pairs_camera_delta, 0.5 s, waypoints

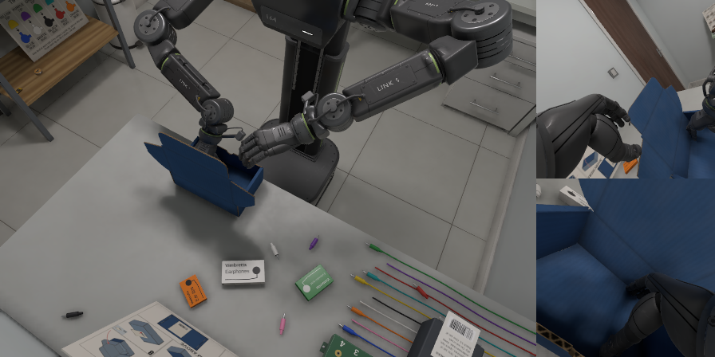R -179 -16 1065, -3 50 87, -51 74 -44, 81, tips 13 -11 103, 18 89 104, 3 89 105, -11 90 102, -23 87 86. L -31 -54 795, -46 49 74, 85 -2 53, 38, tips 12 -14 105, 18 -65 105, 3 -65 105, -11 -65 102, -23 -67 91. Base. Camera 1740, 3 -50 -86

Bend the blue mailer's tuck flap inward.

R: position x=+0 y=+0 z=+0 thumb thumb_x=+0 thumb_y=+1 thumb_z=+0 index index_x=+0 index_y=+0 index_z=+0 middle middle_x=+0 middle_y=+0 middle_z=+0 ring ring_x=+0 ring_y=+1 ring_z=+1 little little_x=+0 little_y=+1 little_z=-1 | L: position x=-17 y=+8 z=-22 rotation rx=+19.0 ry=-15.5 rz=-6.1 grip=+2 thumb thumb_x=+0 thumb_y=+0 thumb_z=+0 index index_x=+0 index_y=-1 index_z=+0 middle middle_x=+0 middle_y=-1 middle_z=+0 ring ring_x=+0 ring_y=+0 ring_z=+0 little little_x=+0 little_y=-1 little_z=+0 | base forward=+0 left=+0 turn_left=+0.0
